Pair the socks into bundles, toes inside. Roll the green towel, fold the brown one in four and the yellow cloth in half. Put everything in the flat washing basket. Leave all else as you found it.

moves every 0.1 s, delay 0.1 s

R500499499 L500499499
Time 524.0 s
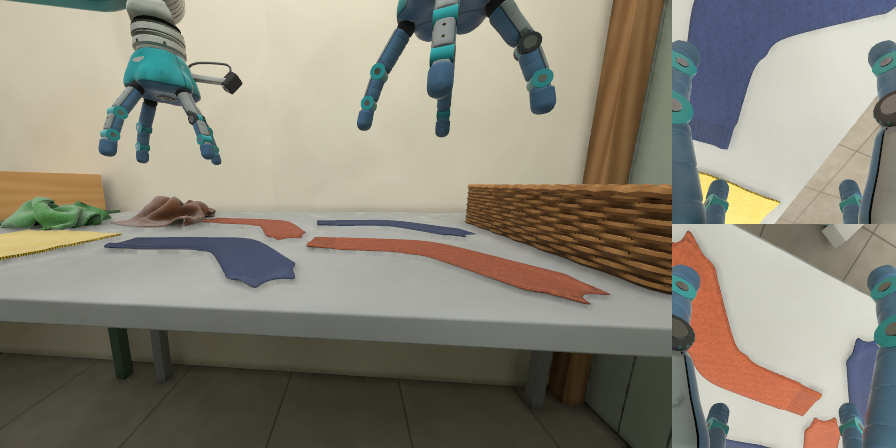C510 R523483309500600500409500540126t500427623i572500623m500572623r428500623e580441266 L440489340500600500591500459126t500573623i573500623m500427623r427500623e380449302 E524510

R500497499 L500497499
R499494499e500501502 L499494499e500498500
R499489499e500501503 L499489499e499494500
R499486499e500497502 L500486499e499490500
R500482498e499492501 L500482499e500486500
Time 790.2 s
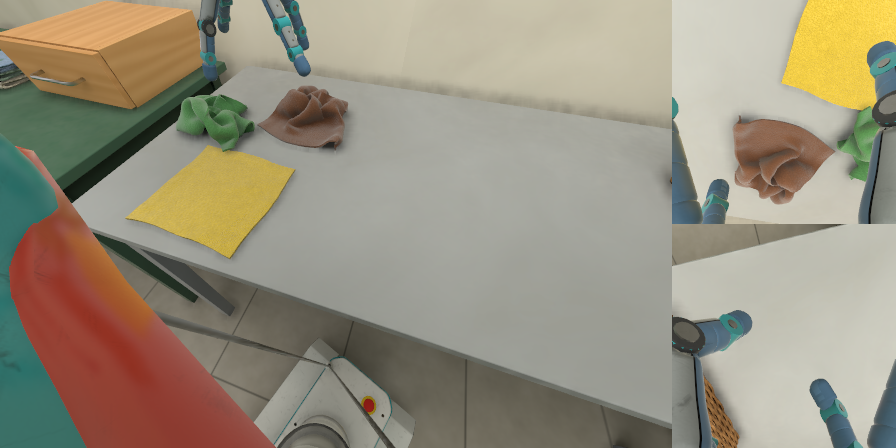C554 R595532263500600500474500596060t500463624i596500609m500536623r408500612e625474194 L473532344500600500427500432126t500572624i595500609m500428623r404500609e406486337 E537554

R500499499 B489546577
B490548569
L501499500 B491550561
B492552550
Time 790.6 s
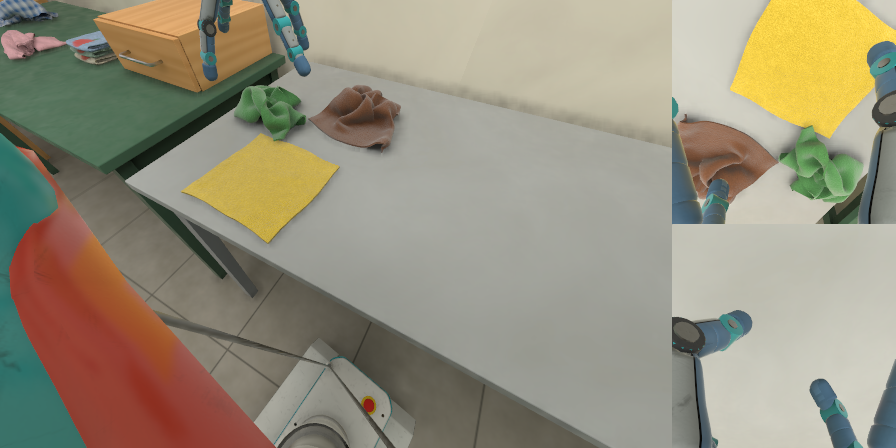C554 R595532263500600500474500596060t500463624i596500609m500536623r408500612e626474198 L474532344500600500427500432126t500572624i595500609m500428623r404500609e402486335 E537554

R500499500500501500500 L501499501 B492554533
B492555526
B492555528
B494556523
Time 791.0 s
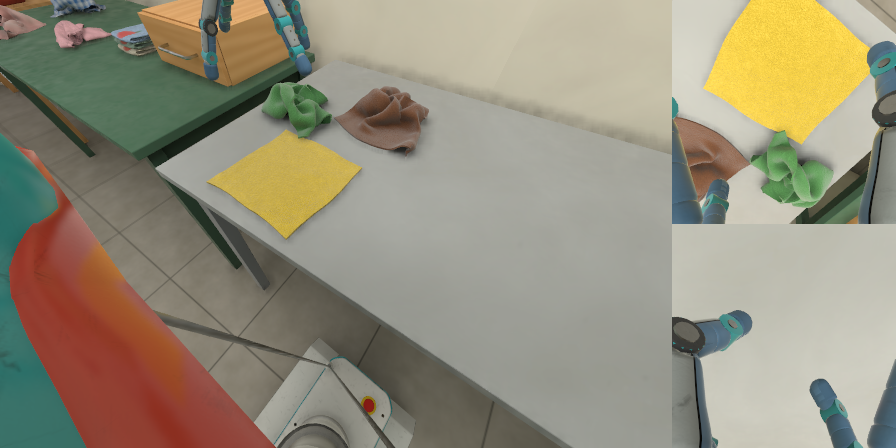C554 R595532263500600500475500597060t500463624i596500609m500536623r408500612e625474196 L474532344500600500427500432126t500572624i595500609m500428623r404500609e403486335 E537554

hold
R500499500 B506558504
L502499500 B522559496
R502500502 B536557483
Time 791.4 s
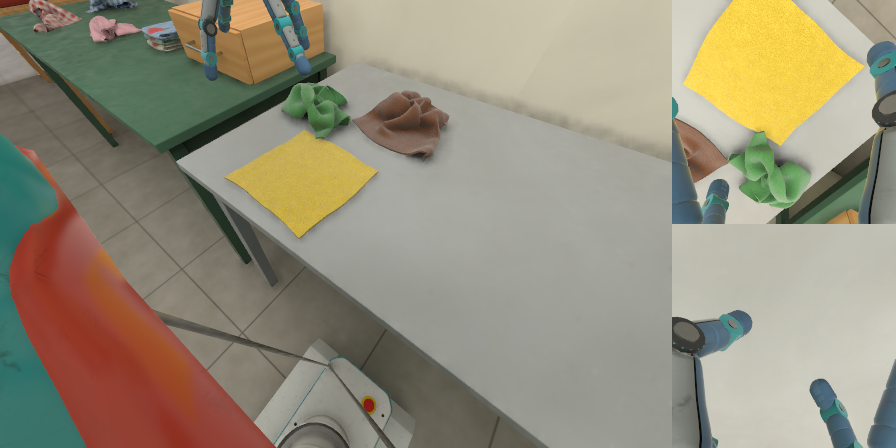C554 R595532263500600501474499597060t500463624i596500609m500536623r408500612e626474197 L474532344500600500427500432126t500572624i595500609m500428623r404500609e403486335 E537554

L505501505 B542556478
B542555478
B534555478
B519555477
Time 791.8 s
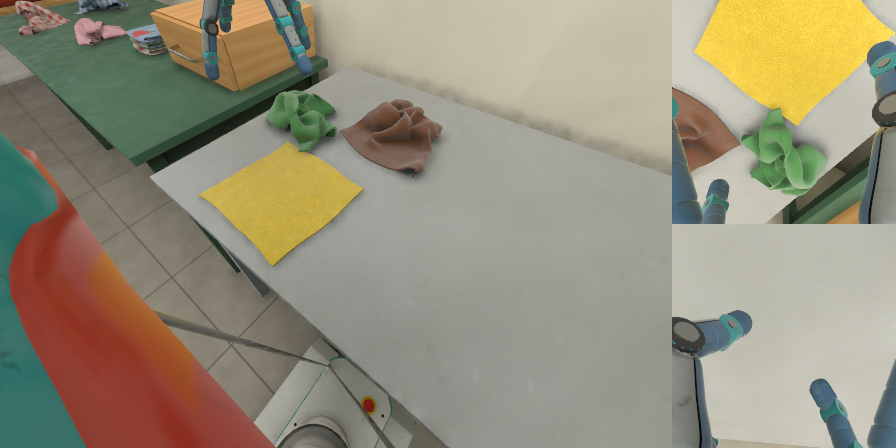C555 R595532263500600500474500597060t500463624i596500609m500536623r408500612e624473195 L474533344500600500427499432126t500572624i595500609m500428623r404500609e401486332 E537554

R497497496
hold
hold
hold
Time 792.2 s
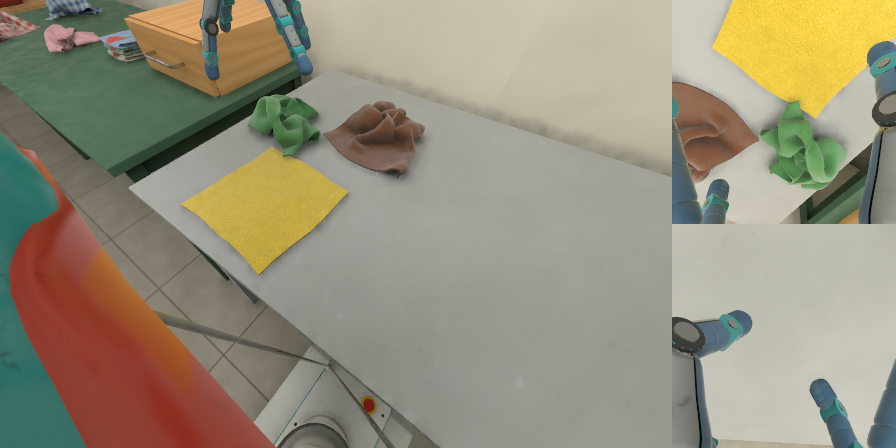C554 R595532263500600500474500597060t500463624i596500609m500536623r408500612e626474198 L474532344500600500427500432126t500572624i595500609m500428623r404500609e403486335 E537554

hold
hold
hold
hold
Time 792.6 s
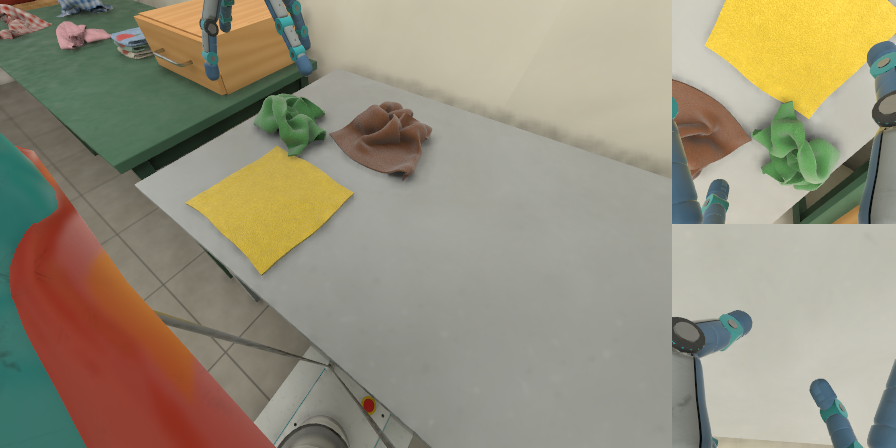C554 R595532263500600500474500597060t500463624i596500609m500536623r408500612e626474197 L474532344500600500427500432126t500572624i595500609m500428623r404500609e403486335 E537554

hold
B500500500
E498489
R499499500 E494468
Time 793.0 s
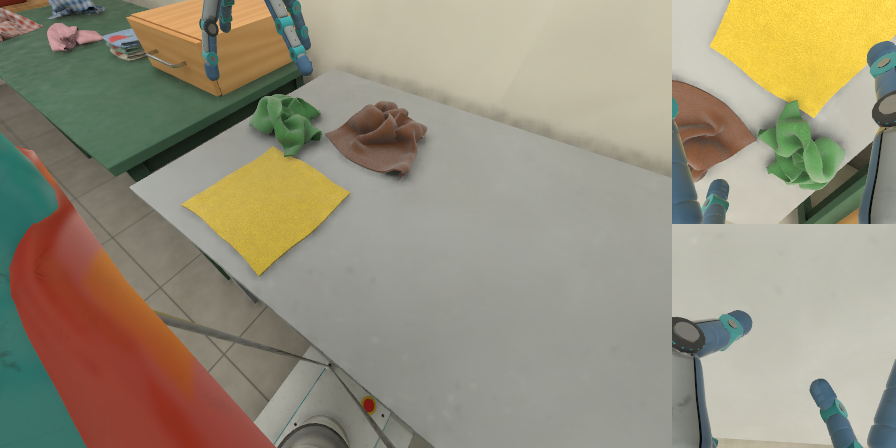C554 R595532263500600500474500597060t500463624i596500609m500536623r408500612e626474197 L474532344500600500427500432126t500572624i595500609m500428623r404500609e403486334 E537554

R500499501 L498499499 E490448
E489443
R499498500 E492459
hold
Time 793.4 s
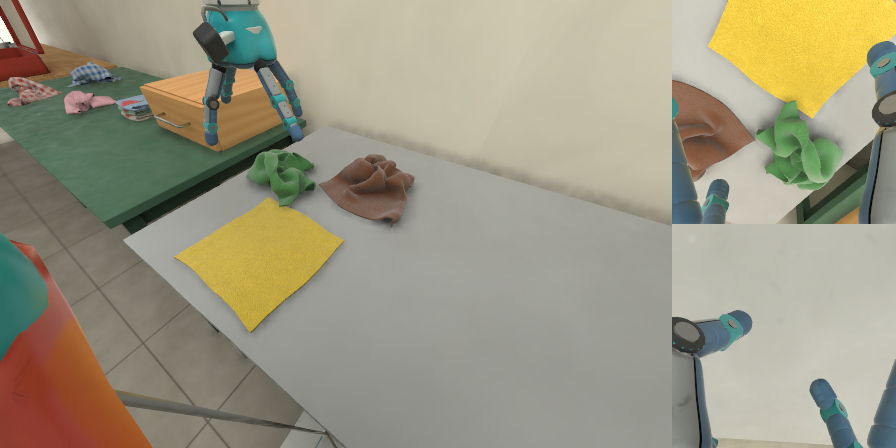C542 R594536264500600500471500596060t500463624i596500609m500536623r408500612e627478200 L469536340500600500429500429126t500572624i595500609m500428623r404500609e398490327 E535542

hold
R499499498
hold
hold
